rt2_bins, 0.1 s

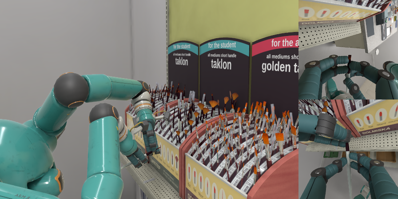R 394 115 196, 25 70 -67, 54 -68 -50, 3, tips 0 -10 145, 12 9 146, -12 10 146. L 438 137 204, 29 -59 -75, 7 -77 63, 0, tips 0 10 129, 12 -6 130, -12 -7 131. Camera 564 -833 520, -14 98 -15, 99 14 -2

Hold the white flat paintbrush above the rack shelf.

0 128 128 128 128 128 128 255 128 128 128 128 128 128 128 128 128 129 128 128 128 128 128 255 128 130 128 128 127 128 128 127 128
